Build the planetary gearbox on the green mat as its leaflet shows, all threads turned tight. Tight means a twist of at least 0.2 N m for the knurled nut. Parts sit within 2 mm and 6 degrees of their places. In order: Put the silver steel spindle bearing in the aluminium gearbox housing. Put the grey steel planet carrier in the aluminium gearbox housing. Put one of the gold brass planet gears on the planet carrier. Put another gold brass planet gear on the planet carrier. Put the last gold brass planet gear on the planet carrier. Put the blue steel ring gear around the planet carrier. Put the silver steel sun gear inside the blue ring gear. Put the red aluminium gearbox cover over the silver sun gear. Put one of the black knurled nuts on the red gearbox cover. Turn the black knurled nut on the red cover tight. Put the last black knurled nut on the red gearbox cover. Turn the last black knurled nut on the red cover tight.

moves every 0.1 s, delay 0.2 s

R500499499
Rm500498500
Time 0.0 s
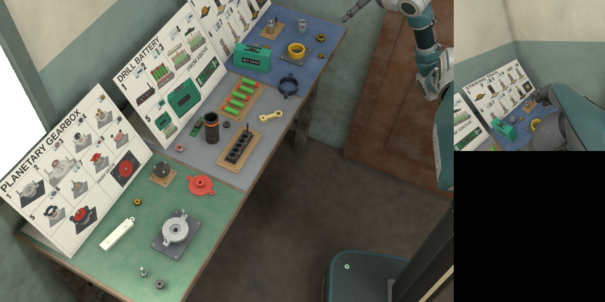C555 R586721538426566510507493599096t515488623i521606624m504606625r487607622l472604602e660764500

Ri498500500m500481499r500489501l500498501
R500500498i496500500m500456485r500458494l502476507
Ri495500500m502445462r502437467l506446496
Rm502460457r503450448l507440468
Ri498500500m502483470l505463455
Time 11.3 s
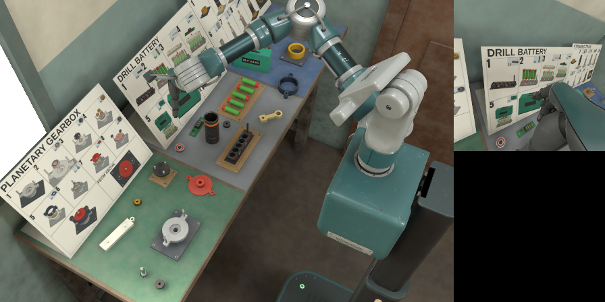C555 R460756477480598496482500598072t515488623i515606624m506543574r490540566l479539560e550694489

R501522498e500524500
R500522498e499524500
R500521498e499523500
R501520498e500522500
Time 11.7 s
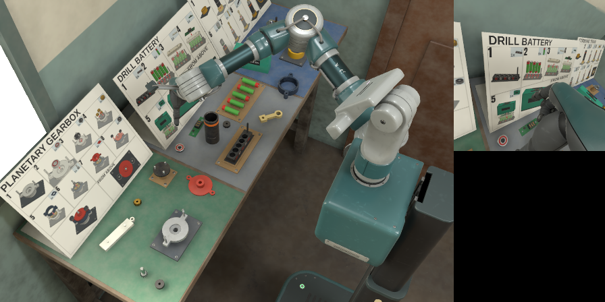C555 R460766477480598496482500598072t515488623i515606624m506543574r490540566l479539560e550704489

R501517499e501521500
R501512499e501517500
R500505499e500509500
hold
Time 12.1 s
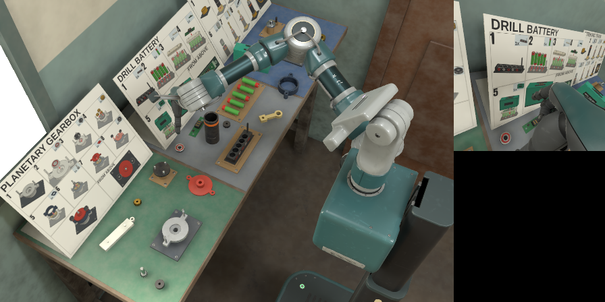C555 R460775477480598496482500598072t515488623i515606624m506543574r490540566l479539560e550713489

hold
hold
hold
R504513501t500501500i500499500
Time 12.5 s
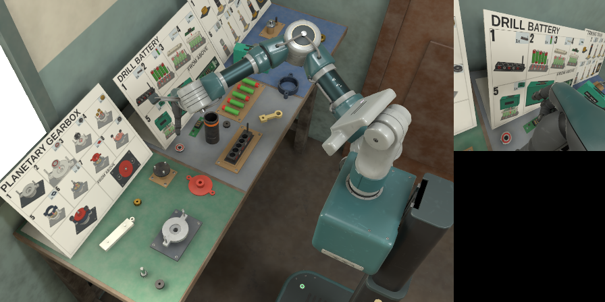C555 R460776477480598496482500598072t515488623i515606624m506543574r490540566l479539560e550715488

R507527503t500506502i500494502
R507540505t500511501i500489501
R505545504t500514500i500485498
R503546502t500511498i500488496
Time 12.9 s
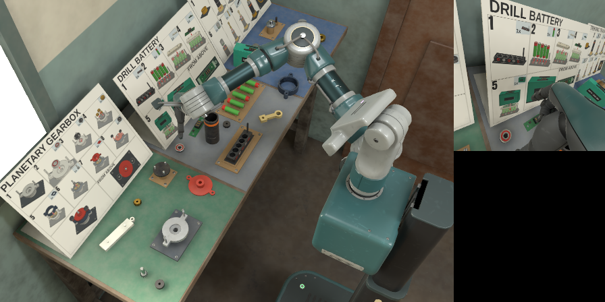C555 R462784479480598496482500598066t515491624i515602625m506543574r490540566l479539560e550717490

R500543501t500509493i500490489
R498536499t500511486i500489485
R497528498t501510485i501491487
R498515498t500504491i501497493
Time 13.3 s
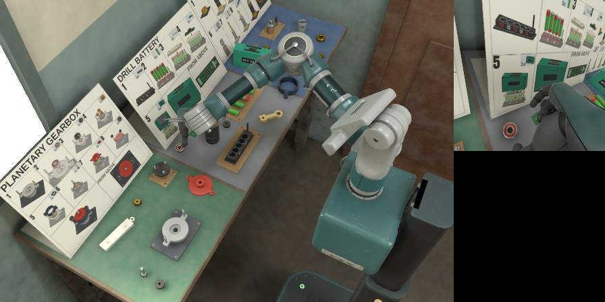C555 R462803480480598496482500598041t516507620i515583617m506543574r490540566l479539560e548727491

Rt500503496i500502500
Rt500506498i500496499m500500499r500500499l500500499
R501499499t500502499i500498500m500501500r500500499l501500500
Rt500504499i500496499m500500499
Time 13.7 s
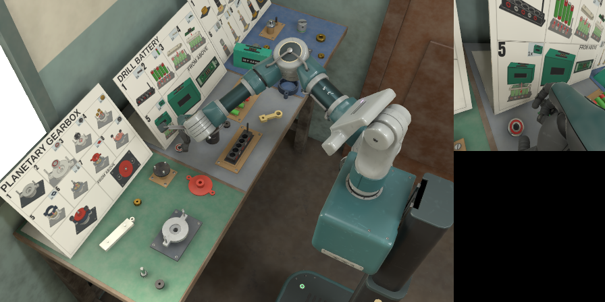C555 R462809480480598496482500598030t516516608i516578608m506543574r490540566l479539560e546731491

Rt500499499i500501500m500500501r500500501
R500499499
hold
R500499499
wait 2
R498510498
R496520497
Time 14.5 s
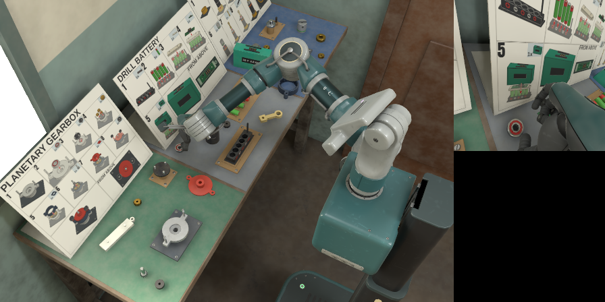C555 R462809480480598496482500598027t516518606i516576607m506544575r490540567l479539560e546731491

R495523497
R496519497
R497517497
R498514498
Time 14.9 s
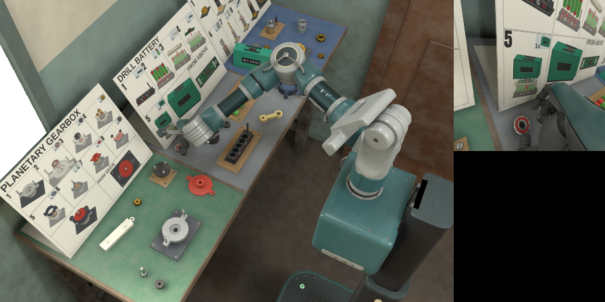C555 R460815479480598496482500598027t516518606i516576607m506544575r490540567l479539560e544735489

R499508499
hold
hold
Rt501504500i500495500
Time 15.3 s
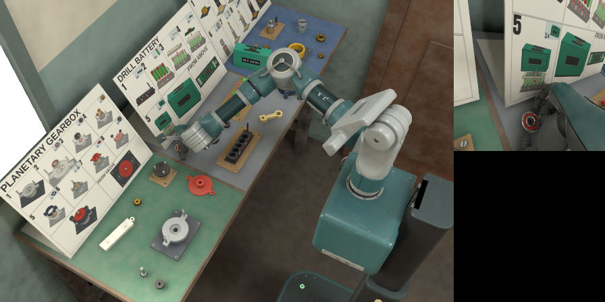C555 R459820479480598496482500598026t516518606i516576607m506544575r490540567l479539560e542738488

hold
Ri501495500
Rt501504500i501495500
Ri501495500
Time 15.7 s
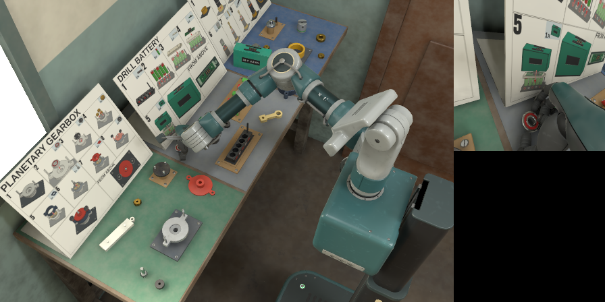C555 R459820479480598496482500598023t516519606i517571607m506544575r490540567l479539560e542738488

Ri500496501
Rt500503501i500496501
Rt500503501i500495501
Rt500501500i500499499r500500499
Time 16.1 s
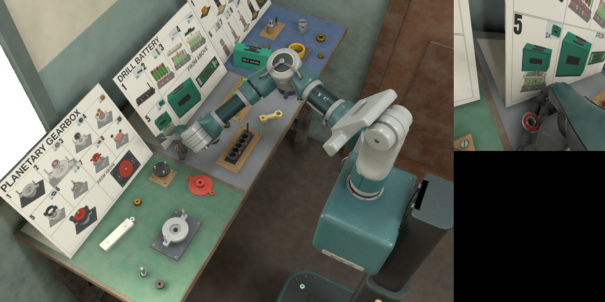C555 R459820479480598496482500598018t517522606i518566608m506544575r490540567l479539560e542738488

R501504499t500503499i501497498m500500497r500500497l500500498
Rt500504499i501496498
Ri501495498m500500497r500500497l500500497
Rm500500497r500500497
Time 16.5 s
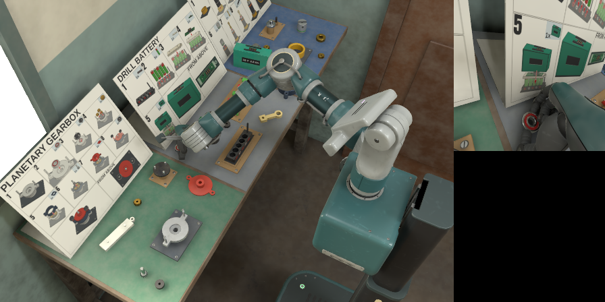C555 R459820479480598496482500598017t517523606i518566607m506544573r490540565l479539559e542738488

Rm500500497r500500497l501500498
Rm500500497r500500497l501501498
hold
Rm500500497r500500497l500500498
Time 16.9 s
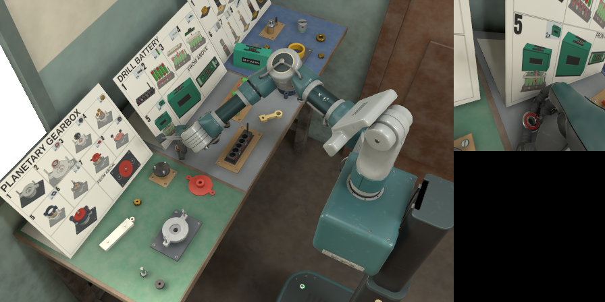C555 R459820479480598496482500598015t517524606i518566607m506544569r490540561l479540555e542738488

R501500499
R501493498501498500500m500500497r500501498l500500498
R501484491501493500500
R501476482500488500500m500501498r499501499l500501498e505482502
R502475473500485500500
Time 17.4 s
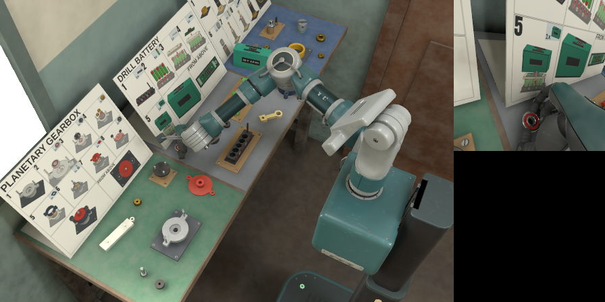C555 R459819478480598496479500598015t517525607i518566608m506544565r491540558l479540553e542737488

R501476468501482500500m500501498r499501499l500501499
R501479464500481500500
R501481462500481500500
R501484461500481500500t499503498r500502499l500501500
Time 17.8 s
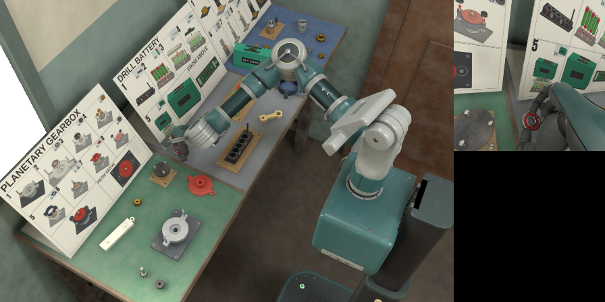C555 R459809467482598492457500590016t517525607i518566608m506545563r490541557l478541551e544730489

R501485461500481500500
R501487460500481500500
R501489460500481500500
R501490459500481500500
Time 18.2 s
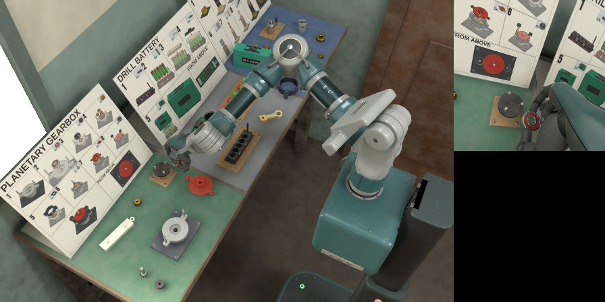C555 R460802450485598487433500575016t517525606i518567608m506545562r490543556l478542551e544726488

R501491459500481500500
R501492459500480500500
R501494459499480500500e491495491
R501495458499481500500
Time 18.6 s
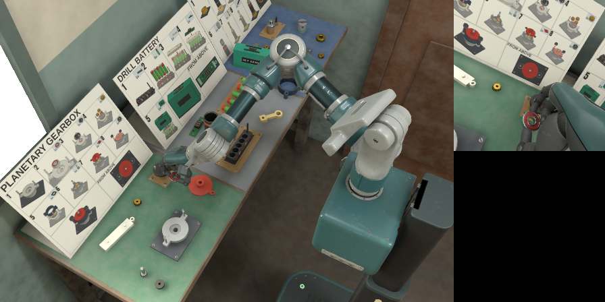C555 R460798433489598483415500553016t517525606i518567608m506545562r490543556l478542551e542723486

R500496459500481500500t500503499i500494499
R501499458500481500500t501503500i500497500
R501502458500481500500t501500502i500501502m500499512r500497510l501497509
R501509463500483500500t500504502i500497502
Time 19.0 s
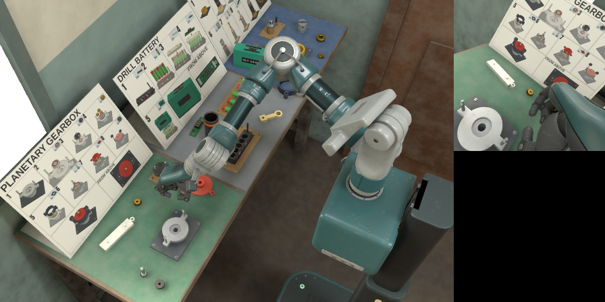C555 R460796415495598480403500526009t517528605i518560606m506545562r490543556l478542551e537721481

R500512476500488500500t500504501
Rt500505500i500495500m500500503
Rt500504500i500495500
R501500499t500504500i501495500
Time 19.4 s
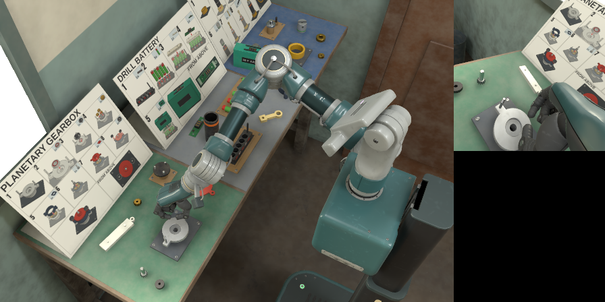C555 R461800403500598480400501505003t517532607i518558608m506544574r490540566l479539560e531724476

Ri501495500
R500500499t500500499i500504500
R501496505500504500500t500493501i498512500
R503493512500510500500t500488501i498517500
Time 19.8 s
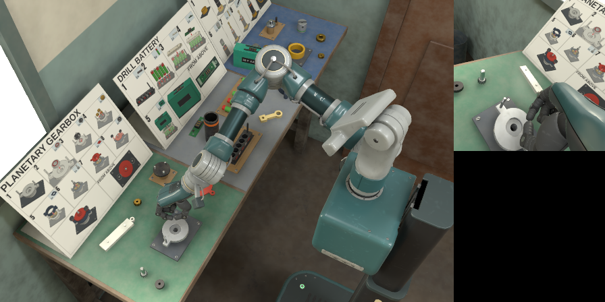C555 R461800403499598480400500505000t517536607i519552608m506543574r490540566l479539560e531724476

R505492520500514500500t499485500i498518499
R506494525500517500500t499489500
R506497527500519500500t499493500
R506500527500519500500t499497500i499502500
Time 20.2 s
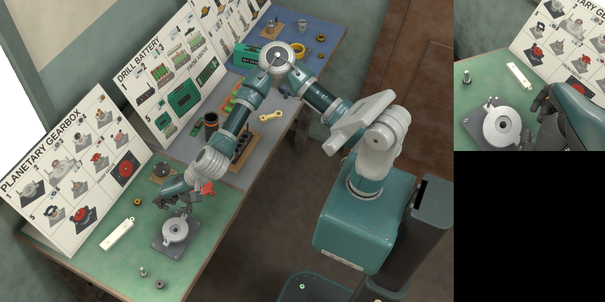C555 R462797410496598480402500520020t517523607i517572608m506543574r490540566l479539560e534723478

R506503527501519500500
R506505527501519500500
R506506527500519500500
R505507527500519500500
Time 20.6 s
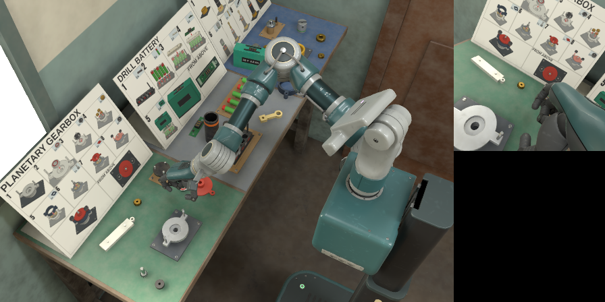C555 R464798422490598482412500547026t516518607i516576607m506543574r490540566l479539560e538723482

R505510526500519500500e502502502
R504512526501519500500e501504502
R503514523501519500500
R502518519500518499500
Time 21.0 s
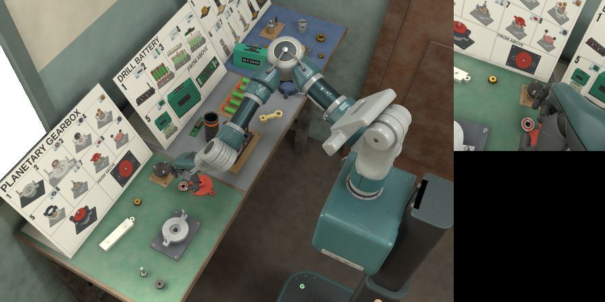C555 R466801434485598485429500570026t516518607i516576607m506543574r490540566l479539560e540725485

R500520511500514499500
R498520503501510500500
R498514499
hold
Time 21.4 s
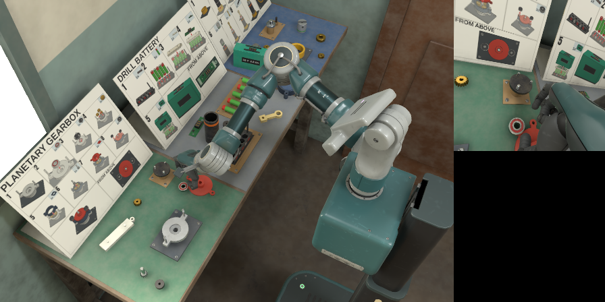C555 R466808442483598488446501584026t516518607i516576607m506543574r490540566l479539560e539729484

R501500499500500500500
hold
hold
R500506497
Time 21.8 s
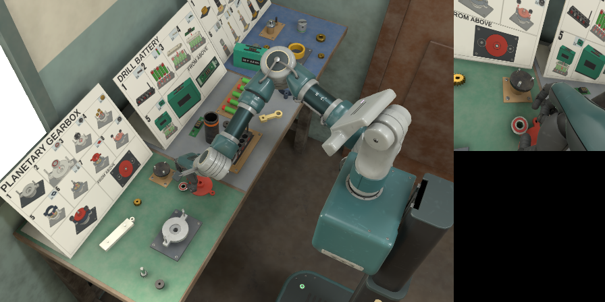C555 R466812442482598490450500586026t516518607i516576607m506543574r490540566l479539560e537732483

R499513496
R498516496
R498515497
R498513497
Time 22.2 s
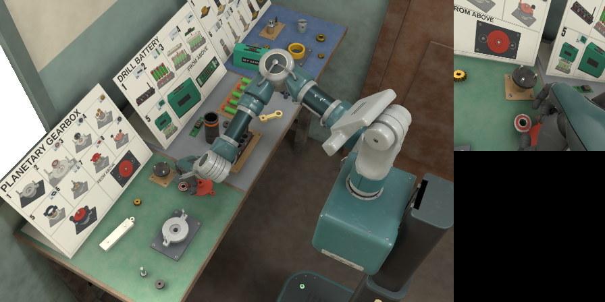C555 R465815441483598490449500586026t516518607i516576607m506543574r490540566l479539560e536733483

R499511498
R500508498
R500505499
hold
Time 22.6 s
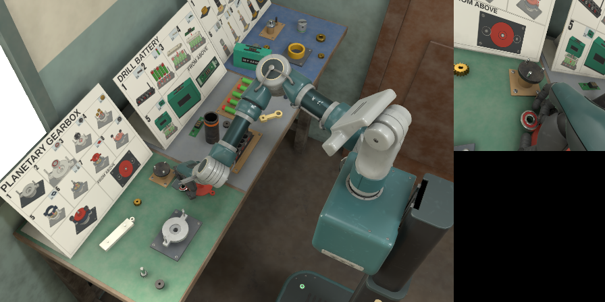C555 R464820440482598490449500586026t516519606i516576607m506543574r490540566l479539560e534737481

Rt501499500
Rt501501500i500499500
Rt501504500i500495500
hold
Ri500495500
Ri500495500
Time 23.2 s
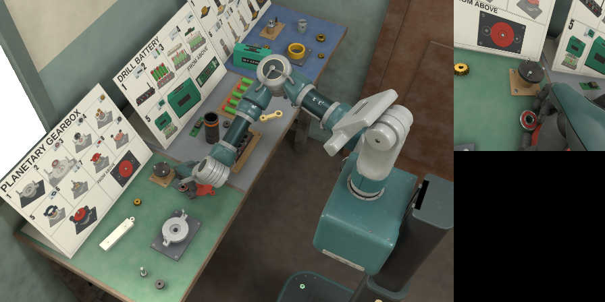C555 R464820440482598489449500586025t516519606i516575607m506543574r490540566l479539560e534737481

hold
Rt501499501i501496501
Ri500496501
Ri500495501
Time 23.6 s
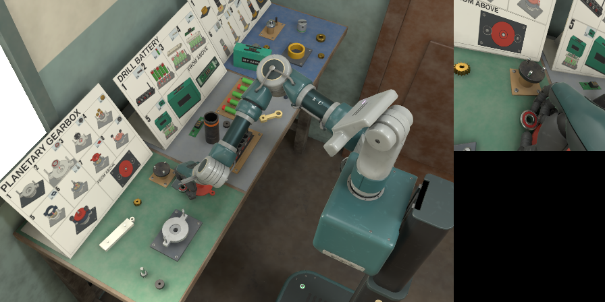C555 R464820440483598489449501586020t516521606i517568607m506543574r490540566l479539560e534737481

Ri500495500
Ri501495500
Ri501495500
Rt500502500i500498499m500500499l500500499
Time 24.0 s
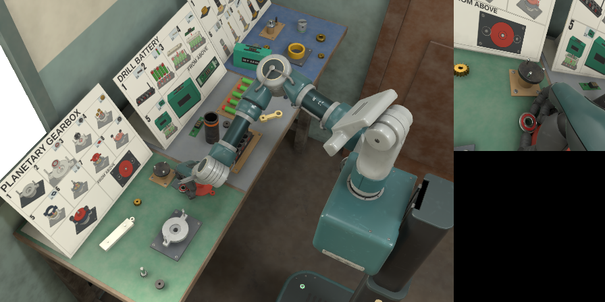C555 R464820440482598489449500586019t516519606i518564608m506543574r490540566l479539560e534737481

Rt500505499i500497498m500500497r500500497l500500497
Rt501505499l501500497
Rt501505499i501495498m500500497r500500497
Rt501504500m500500497r500500497l501501497
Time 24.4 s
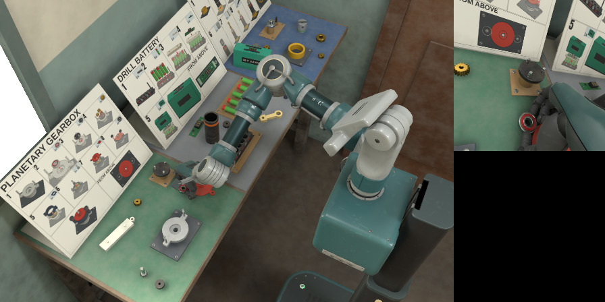C555 R464820440482598489449500586018t516520606i518563608m506543573r490540565l479539559e534737481

Rm500500497
Rt500503499m500500497r500500497l500500498
Rm500500497r500501497l500500498
R500500500501500500500
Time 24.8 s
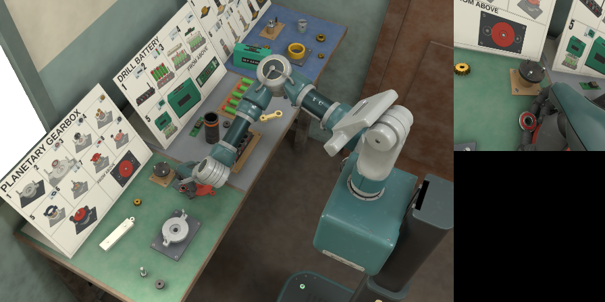C555 R464820440482598489449501586016t516522606i518564608m506543569r490540561l479540555e534737481

R500493499501498500500m500500497r500501497l500501498
R499484495500493500500
R500475490500488500500t500501499i501495498m500501498r500501499
R500472486501484501500t500500499i501496498m500501500
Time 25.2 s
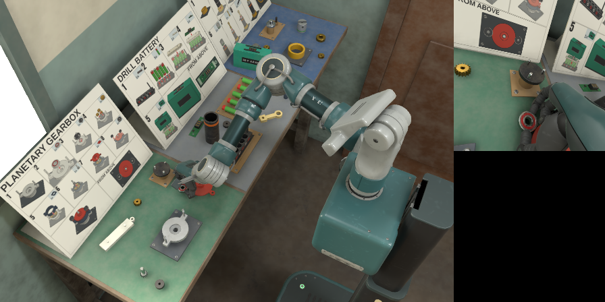C555 R464819440483598489447500585016t517523607i518564608m506543565r490541558l479540553e534737481

R499472482500482501500m500500502r500501502l500500501
R497475478500482500500m500500503r500500502l500500502
R497477476500482500500r500500502
R497479473500481500500
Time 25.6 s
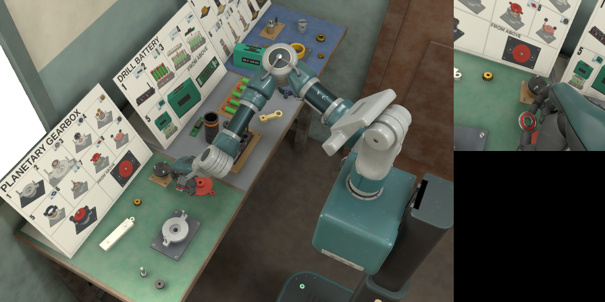C555 R464807434486598485429500570017t517522606i518563608m506544565r490542558l478541553e537729483

R497481473500482500500e499486495
R497484471500482500500
R496486469500482500500
R496489468500482500500
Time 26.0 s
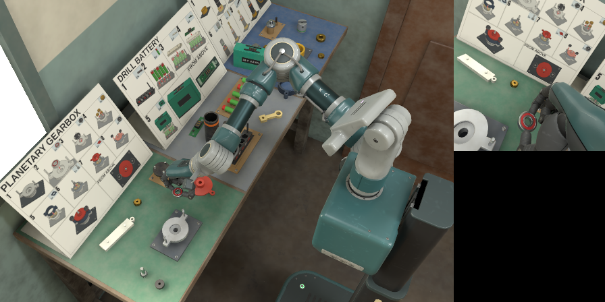C555 R462799423490598482412500548017t517522606i518563608m506544567r490542560l478541554e538723482

R496492468500482500500
R496498468500482500500
R496504469499482500500
R497515476499484500500
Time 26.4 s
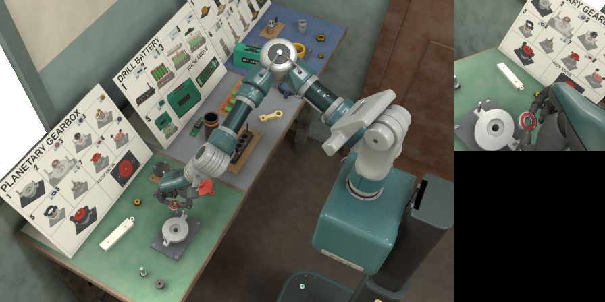C555 R461795409496598480403500523017t517522606i518563608m506544567r490542560l478541554e534721478

R498524485500487500500
R500528493500492500500
R500525498
R501516499
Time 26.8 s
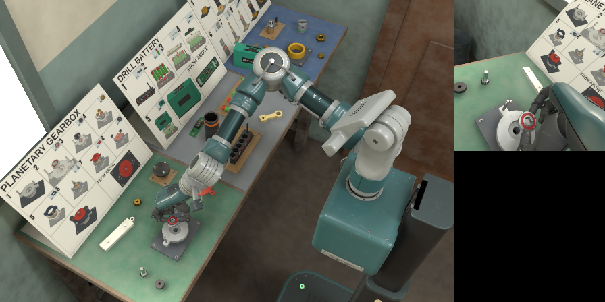C555 R459802401501598480400501501017t517522606i518563608m506544567r490542560l478541554e530725475

hold
hold
hold
R500504499
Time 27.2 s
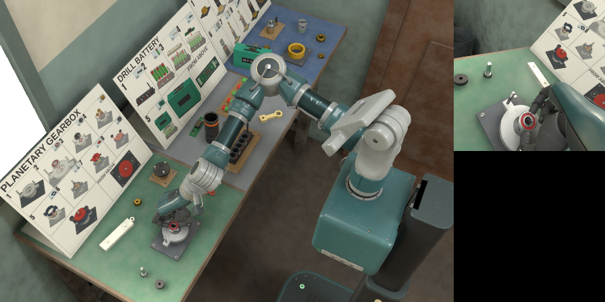C555 R460808401501598479400501500017t517522606i518563608m506544567r490542560l478541554e529730475

R499507499e497503497
R500508499
R500506498
R501504499
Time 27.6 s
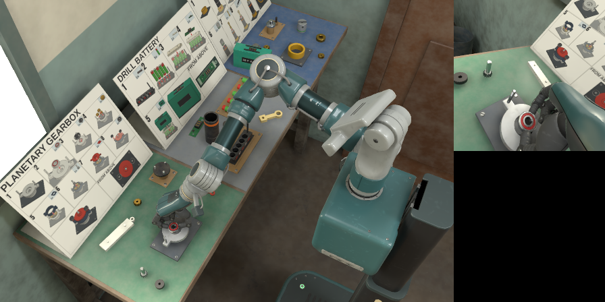C555 R459810401501598479400501500017t517522606i518563608m506544567r490542560l478541554e529731475

hold
Ri500496499
Rt499502500
R501502499t499503500i500495499m500500499r500500499l501500499
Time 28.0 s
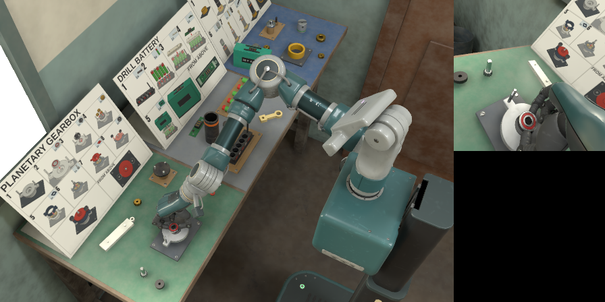C555 R459810401501598479400501500017t517522606i518564608m506544567r490542560l478541554e528731474

R501497499i501494498m500500498r500501498l500501498
R501492499m500500497r500501497
R500492498i501494498
R501496498t500500498i501496498r499500500
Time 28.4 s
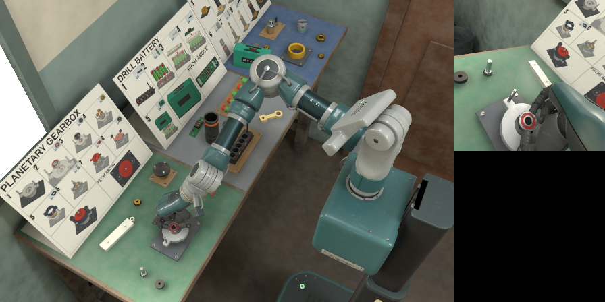C555 R459810401501598479400501500016t516522607i518564608m506544566r490542558l478541553e528731474

Rt500500499m500500502r500499502l501499501
Rm500500503l501499502
R500500499r500499502
R500503499
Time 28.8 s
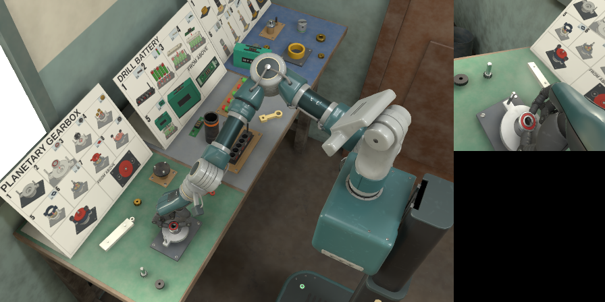C555 R459808401501598479400501500017t516522606i518563608m506544565r490542558l478541553e529730474

R501506500
R501507499
R501506499
hold
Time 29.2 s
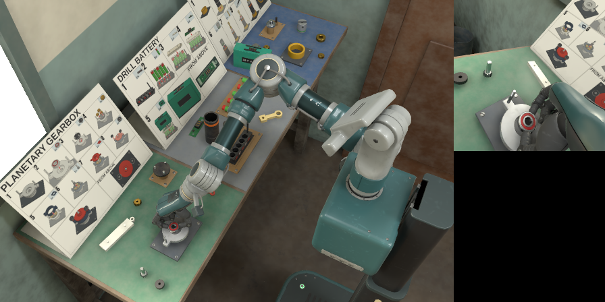C555 R459810401501598479400501500017t516522607i518563608m506544567r490541560l479541554e529730475

hold
R500496499t500502499i501496498
R501491499i501495498m500500499r500501499
R501492498l500500499
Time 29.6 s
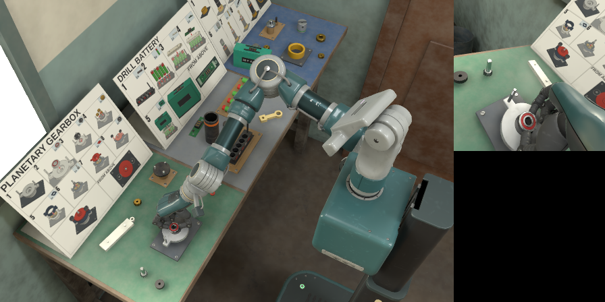C555 R460810401501598479400501500017t516522606i518563608m506544567r490541560l479541554e529731475

Rt499501499i500496499
Rm500500501r500500501l501500500
R500499499r500499501
R500500499l500500501
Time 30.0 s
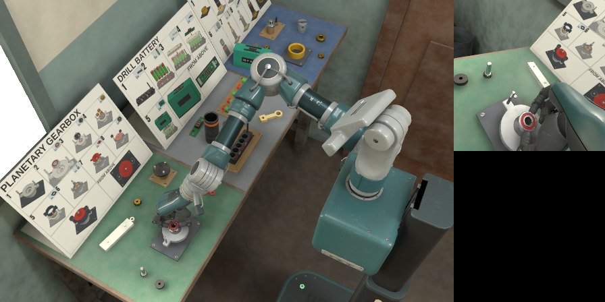C555 R460808401501598479400501500017t516522606i518563608m506544566r490542559l478541553e529730475

R500503499
R500506498
R500506498
R501505499
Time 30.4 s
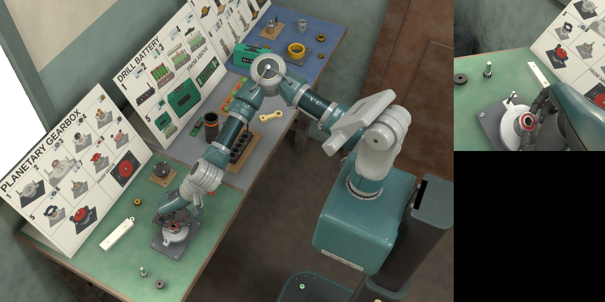C555 R459809401501598479400501500017t516522606i518563608m506544567r490541560l478541554e529730475

R501503499
hold
hold
R503495498t501502499
R504489498501500501500i501495498m500500499r500501499l501500499
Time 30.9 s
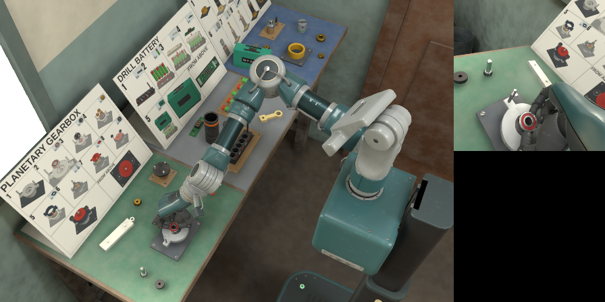C555 R459810401501598479400501500017t516522606i518563608m506544567r490541560l478541554e528731475

R503490498
R502496498t500501500i501496499
Rt499501500m500500501l500500501
Rr500499501
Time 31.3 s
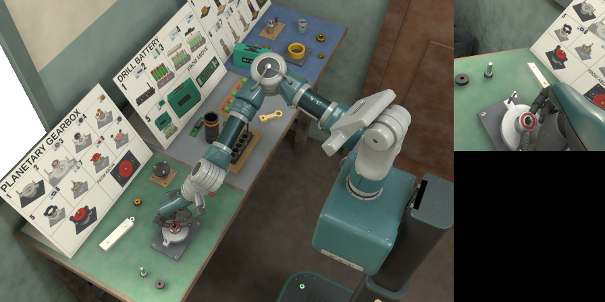C555 R460807400500598480400500500017t517522606i518563608m506544567r490542559l479541554e529730475

Rt499501499
R500504499
R500507499
R500506499
